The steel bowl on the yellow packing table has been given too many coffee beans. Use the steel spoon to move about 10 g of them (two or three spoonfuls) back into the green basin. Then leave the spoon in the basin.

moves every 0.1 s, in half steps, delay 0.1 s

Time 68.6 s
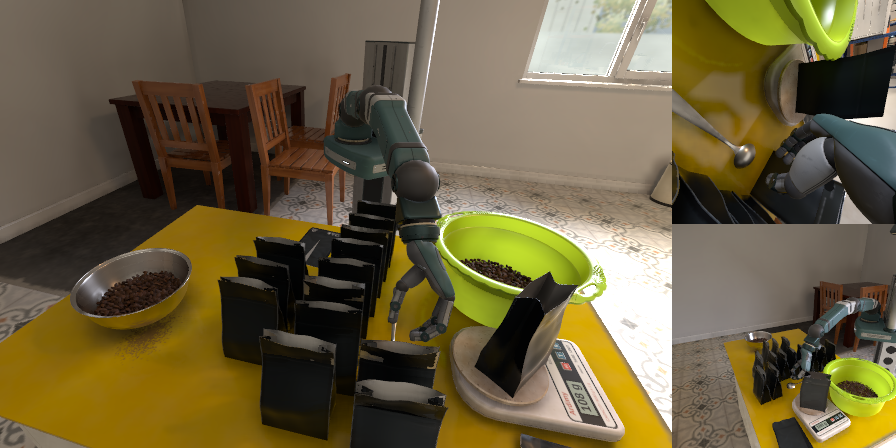C530 R531601343446574460581532451026t515526624i521567625m504567625e527534462

R506456534508474520500
R507460537510470520500
R504472537510470520500
R504488537510470520500
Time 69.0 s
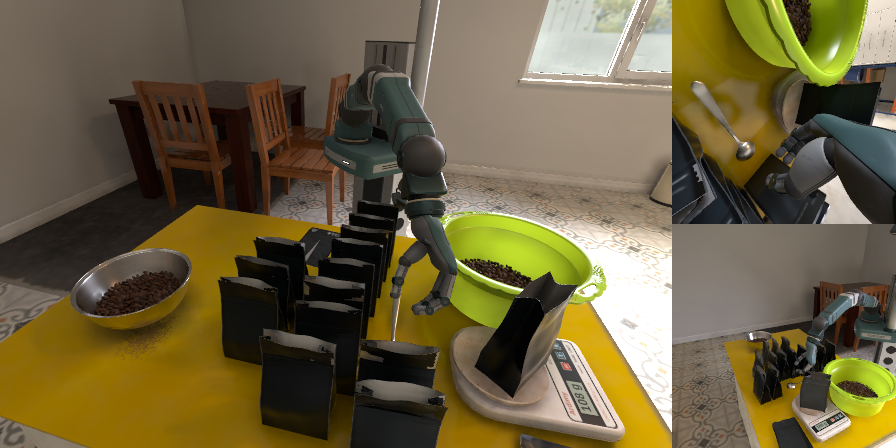C530 R533592349445569453583546470027t515526624i521568625m504568625e528522466

R503500537510468520500
R503504537511468519500
R503506537511468519500
R503506537511468519500
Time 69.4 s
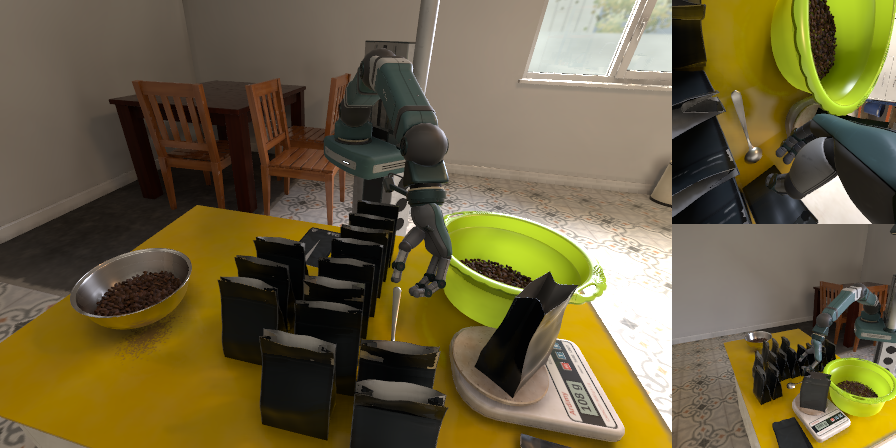C530 R533592357447565445580559493027t515526624i521568625m504568625e528515470

R503504537510468516500
R503504537510468516500
R503504535510468516500
R503506535510466516500
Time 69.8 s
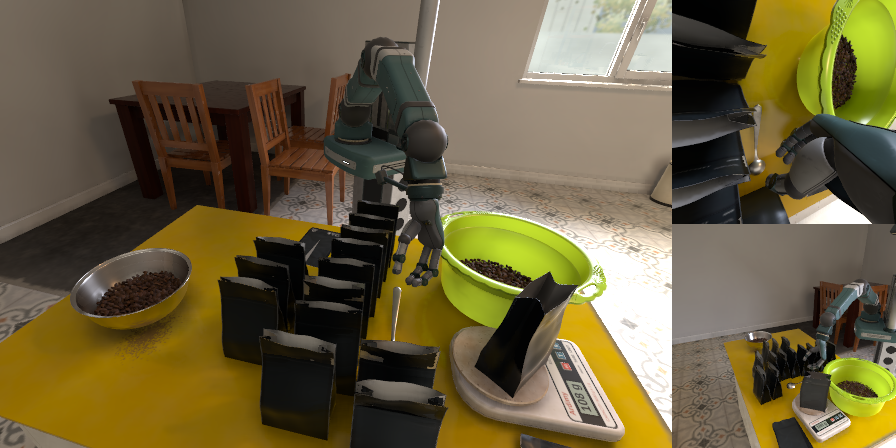C530 R534593365455562436569570519027t515526624i521568625m504568625e529509473

R501506536511466514500
R501506536511466514500
R503508537511466514500
R503514537510466511500
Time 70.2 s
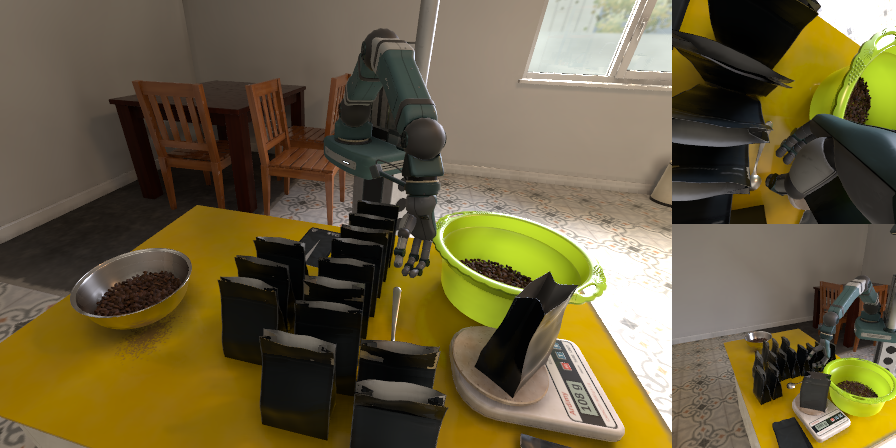C530 R535594372464563431556574538027t515526624i521568625m504568625e529505476

R503530537508466511500
R504546537508466511500
R504550533505470509500
R503550526504478506500
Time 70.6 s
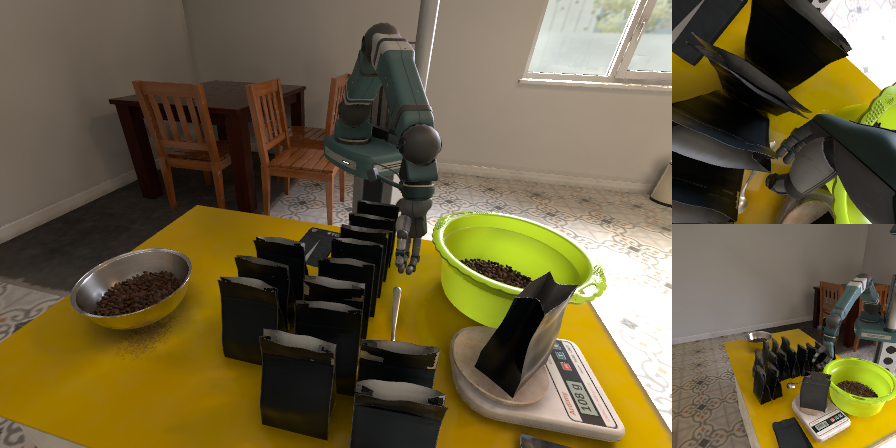C530 R536603380478564427536575555027t515526624i521568625m504568625e529504477

R502546514503486504500
R500542504
R498538499
R496534494
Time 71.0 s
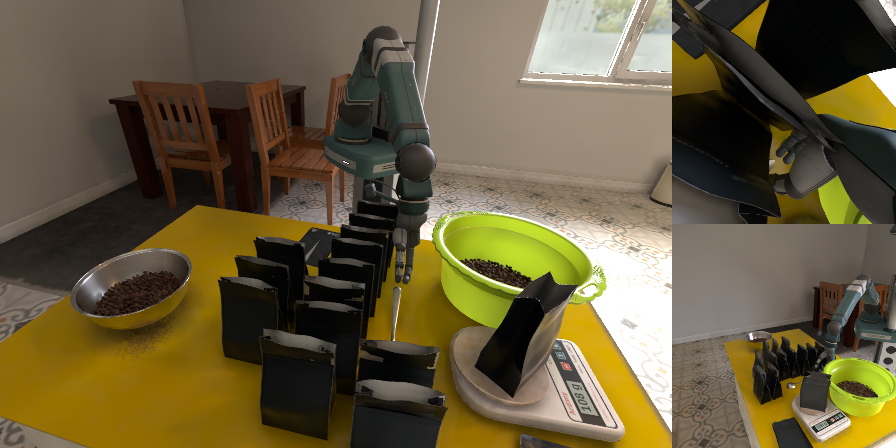C530 R537611382481565426531575558027t515526624i521568625m504568625e530507475

R495522487500502500500
R493508481
R492500479500502500500
R493500477
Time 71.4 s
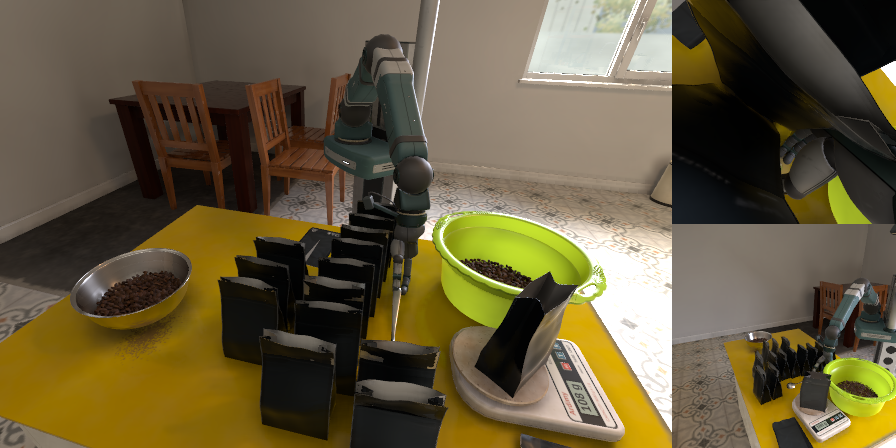C530 R536615379481565427532575558027t515526624i521568625m504568625e529511472

R494500480
R495500487500502500500
R496498494
hold
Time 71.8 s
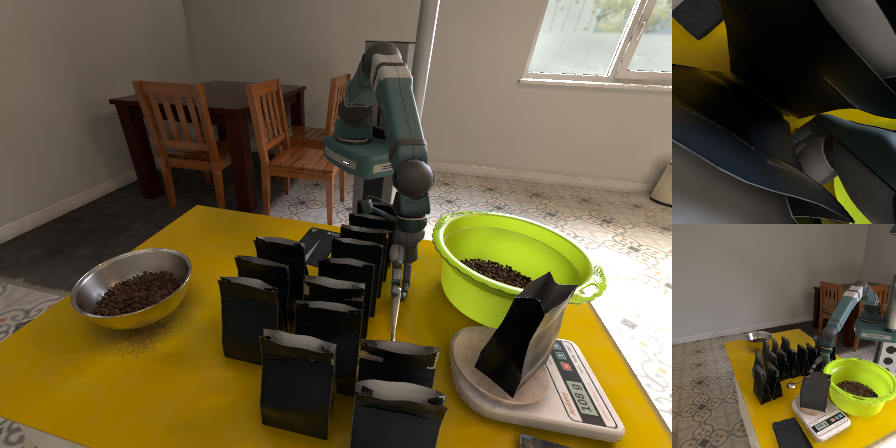C530 R535615375480565427532575558027t515526624i521568625m504568625e529514471

hold
hold
Rt500505500i500495500m500495500
hold
Rt500505500i500495500m500495500
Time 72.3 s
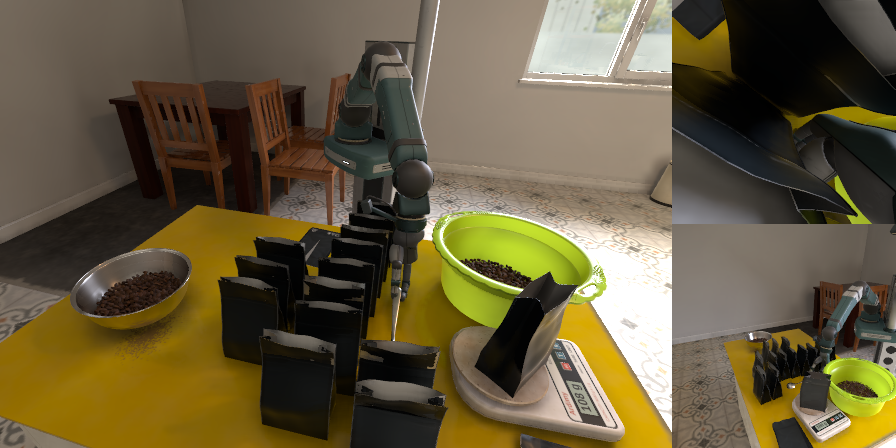C530 R534615375480565427532575558020t515529624i521564625m504564625e529514471

Rt500504500i500495500m500495500
Rt500504500i500495500m500495500
Rt500504500i500495500m500495500
Rt500504500i500495500m500494500
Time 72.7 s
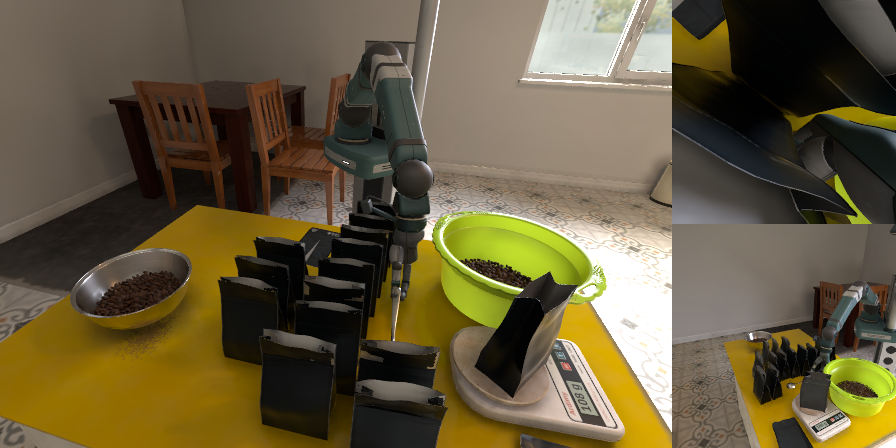C530 R534615375480565427532575558009t515534624i521558625m504558626e529514471

Rt500504500i500495500m500494500
Rt500505500i500494500m500494500
Rt500505500i500495500
Rt500501499i500498499m500499499
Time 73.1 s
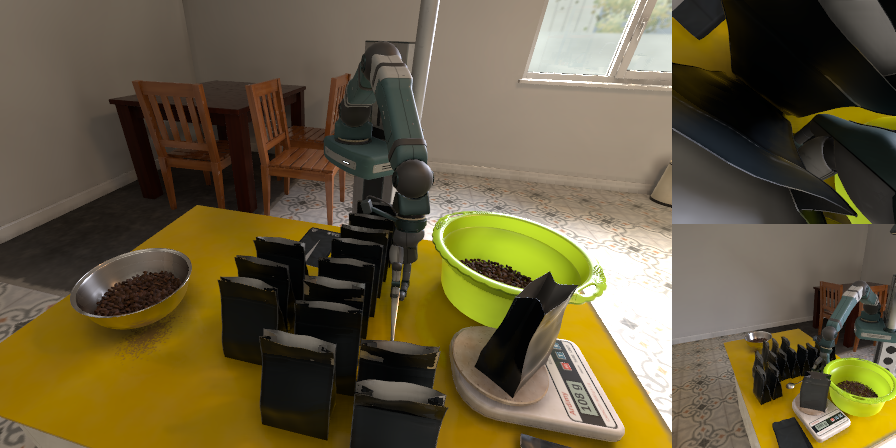C530 R534615375480565427532575558001t515537625i521554626m504552626e529513471

Rt501508497i499494497m500498498
Rt502515494i499490495m500496497
R500500500t502519493i499489495m500494497
hold
R500496500
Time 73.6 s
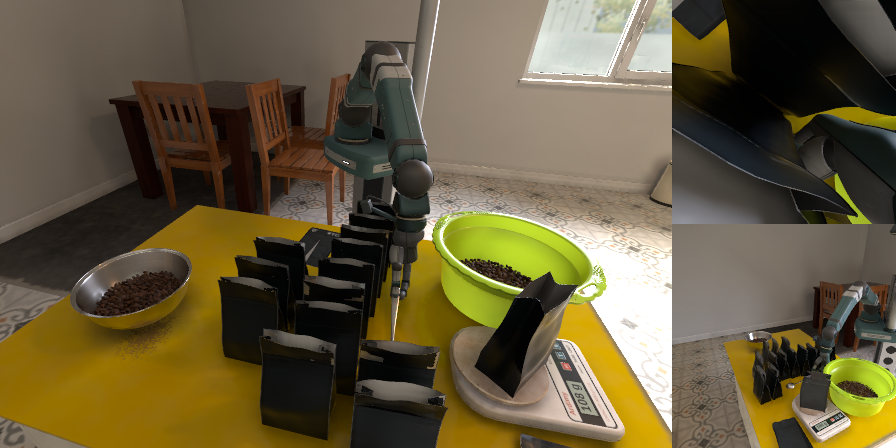C530 R534615375480565427532575558000t515539624i521552625m504551625e529513471

R500490500498500499500t502516494
R501480498496500500500
R502470496494500499500
R504464497492500498500
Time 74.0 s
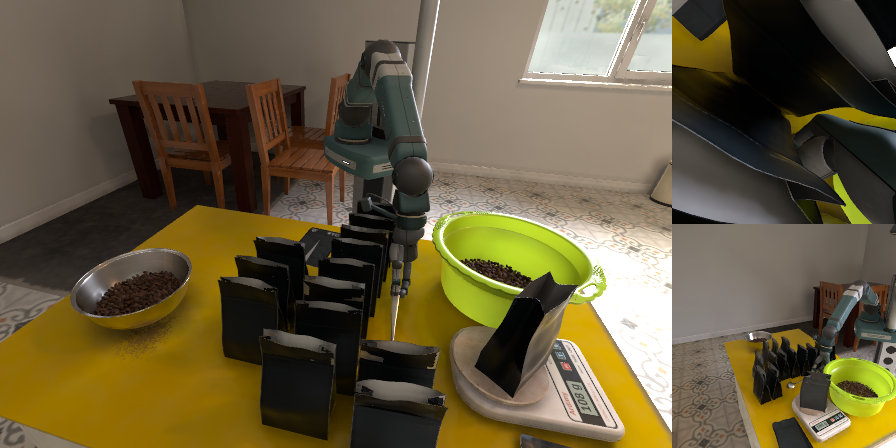C530 R534612374480563425532576556000t515540624i521552625m503551625e529511472

R504462497492500498500
R503452495487500498500
R501440494484502497500
R500430496482504496500
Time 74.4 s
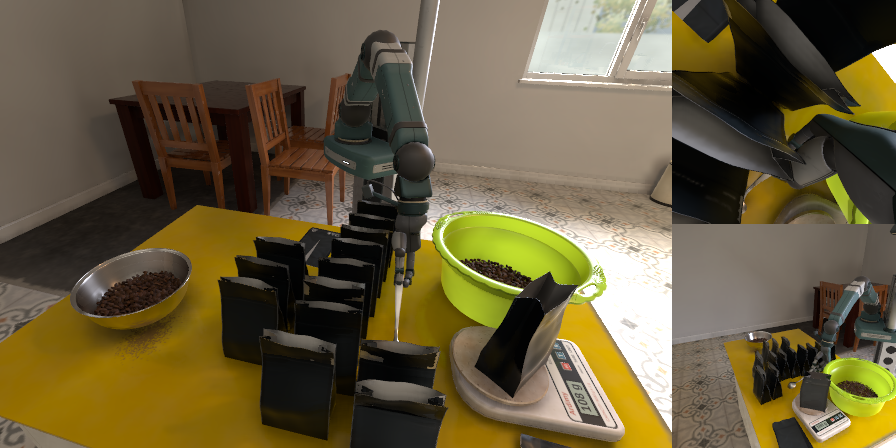C530 R535601373480556420534581548000t515540624i521552625m503550625e528504477

R502428496480504495500
R502426496480506495500
R499422497481508493500
R496418498482510491500
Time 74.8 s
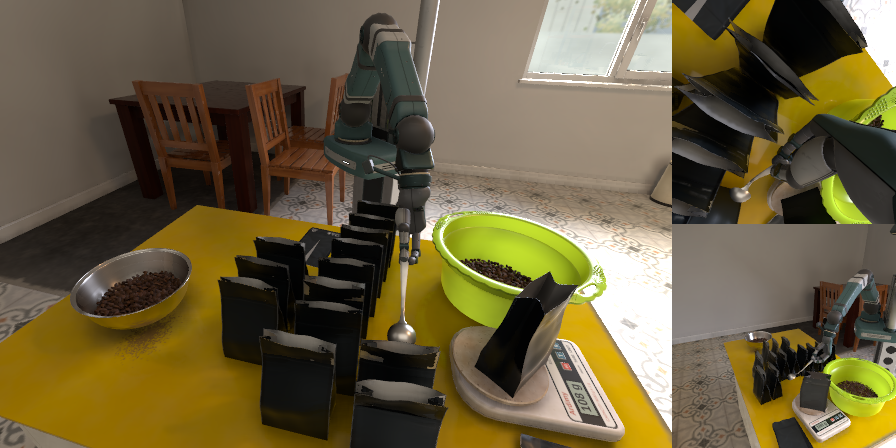C530 R535586372479546414539585536000t515540624i521552625m503550625e527495484

R495416502483512490500
R496418505485512490500
R496422503486512491500
R496436503489510490500
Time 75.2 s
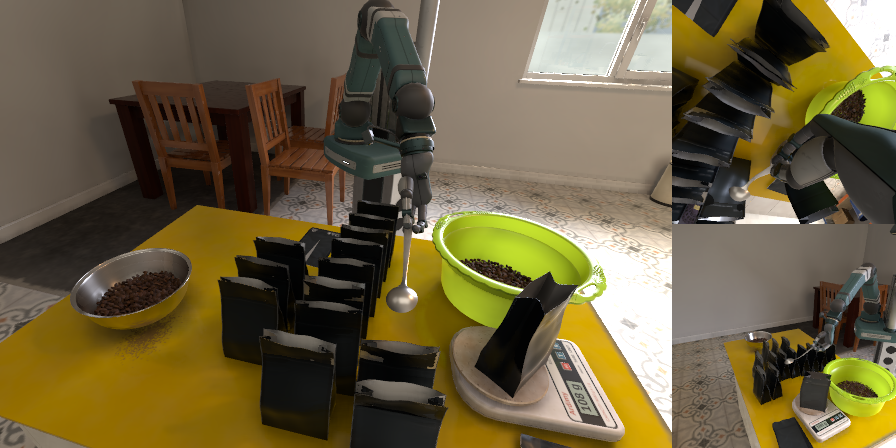C530 R534569372475537411547585522000t515540624i521552625m503550625e526488493

R496454503492508494500
R497472501495504496500
R498488499496502498500
hold
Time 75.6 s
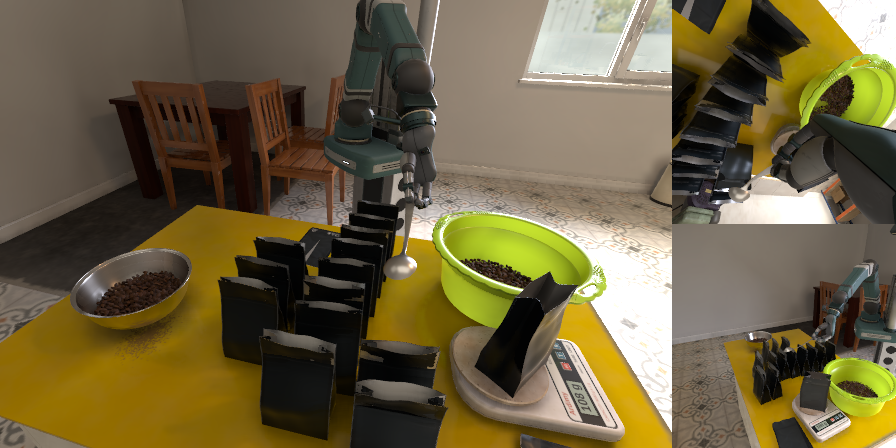C530 R534560373472534410552584516000t515540624i521552625m503550625e525485496

hold
R495494502503502499500
R488486506504506495500
R481476511506512492500
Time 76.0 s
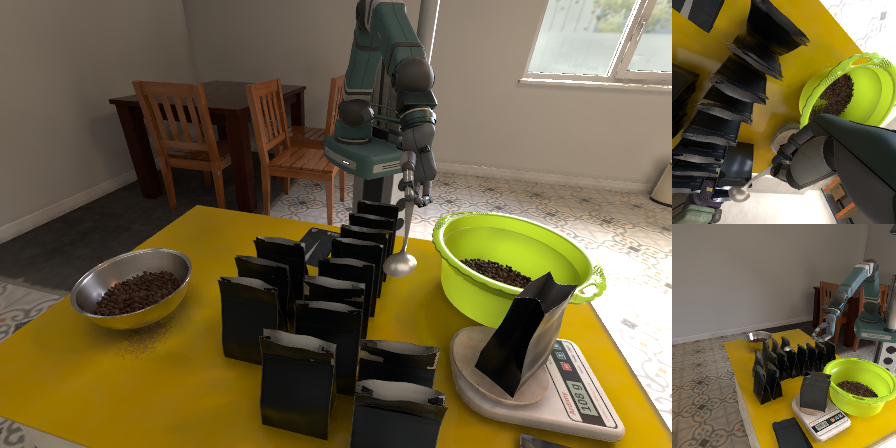C530 R533559373471535411552584516000t515540624i521552625m503550625e525485496

R475468515509518491500t502516493m501497498
R467458518512524488500
R460452519513528486500
R457448521514530485500
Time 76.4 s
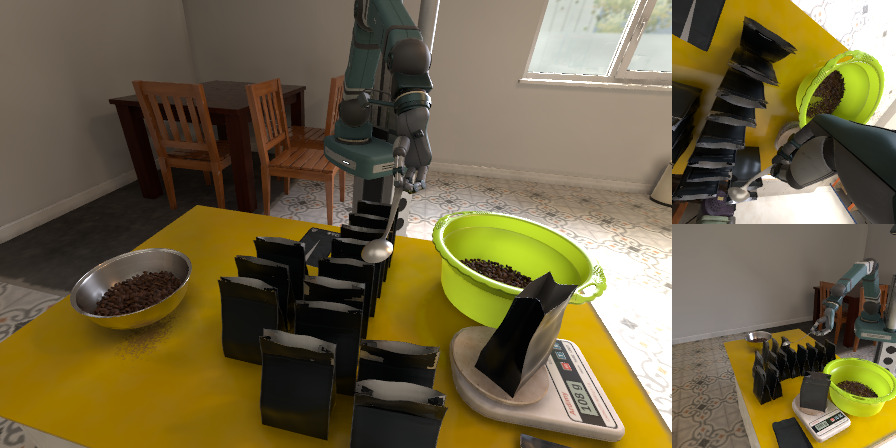C530 R526550377460545420562577512000t515540624i521552625m504551624e523483499

R457450521514532485500
R454456522511532485500
R451466523509534486500
R450474525505534485500
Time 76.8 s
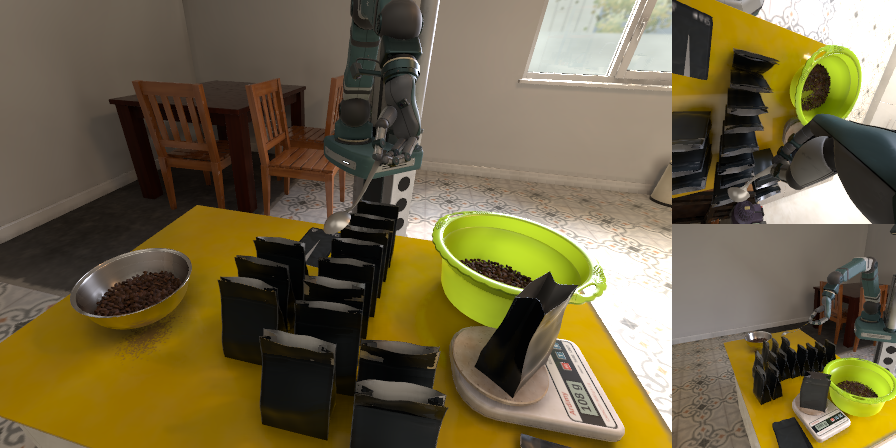C530 R517542382449555434571570504000t515540623i521552625m504551624e521482501

R450482525502536486500
R450488525501536485500
R450494527498534486500
R450498527497534488500
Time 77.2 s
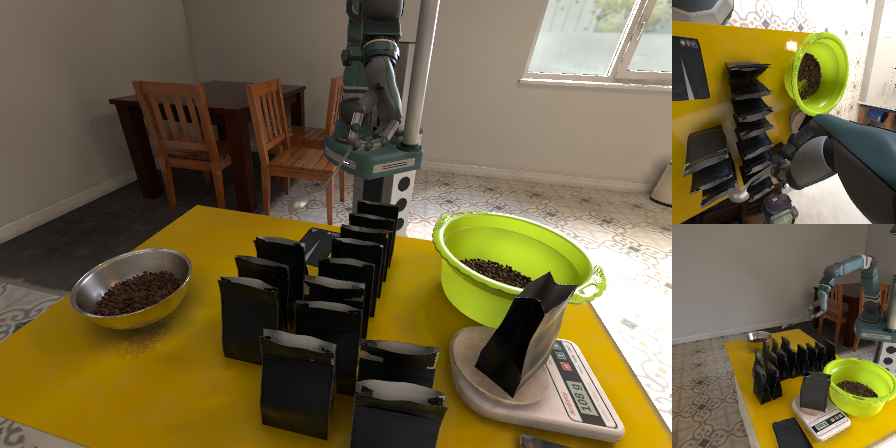C530 R506539389440563451578561483000t515540623i521552625m504551624e518480504

R450498527495534487500
R450498527495536487500
R450498527495536487500
R450496525495534487500
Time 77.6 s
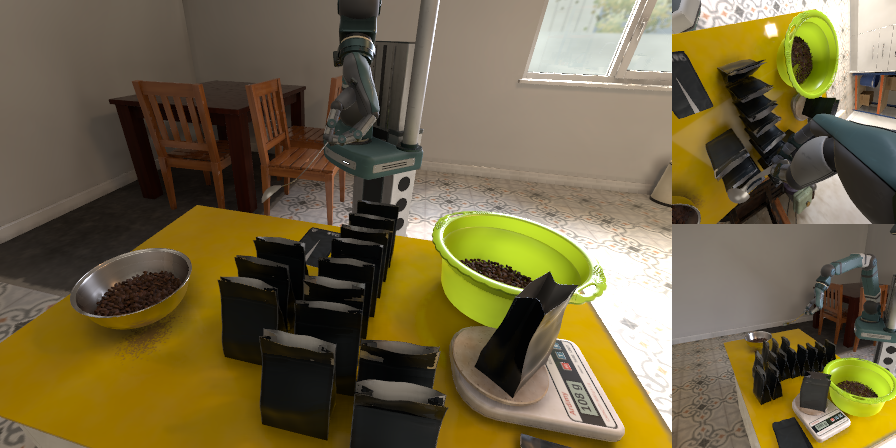C530 R497539394436568463577553464000t515540623i521552625m504551624e515478509

R450498527495534487500
R450496527495534487500
R451498528495534487500
R450498527493536486500
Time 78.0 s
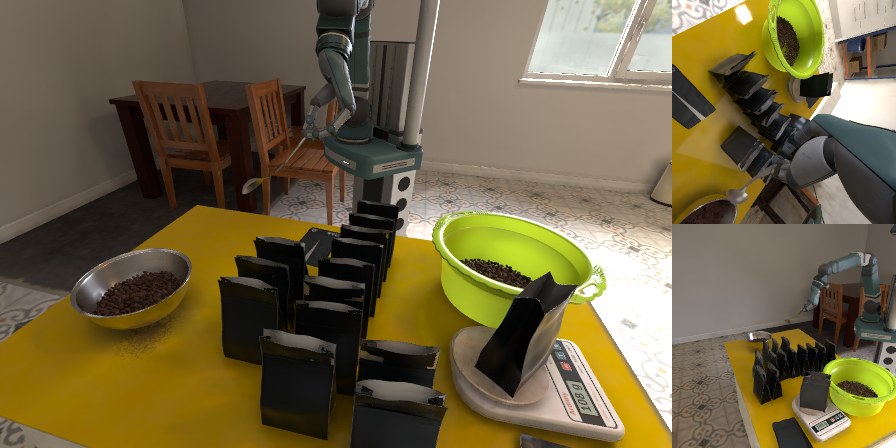C530 R486539400436573477570543444000t515540623i521552625m504551624e513476513

R450500527493536488500
R450504530490534489500
R450510531487534490500
R451514532485532490500
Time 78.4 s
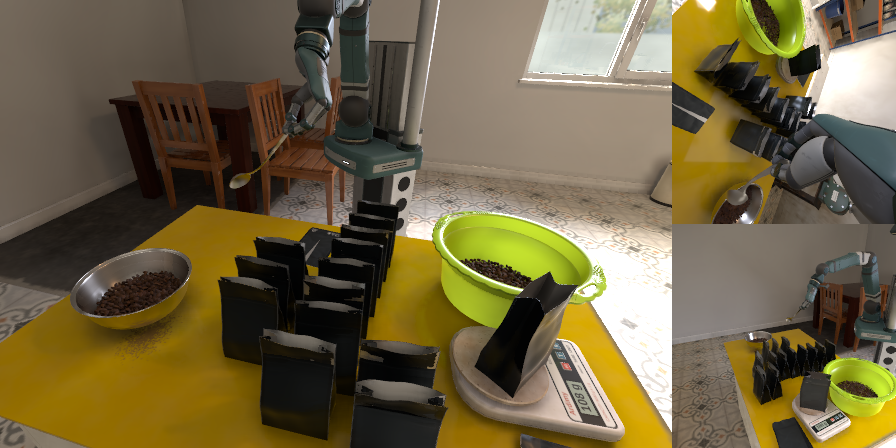C530 R476540406439579488557532424000t515540623i521552625m504551624e512475518

R453522533482532491500
R454530536479530492500
R455534538476528495500
R457542539475526497500
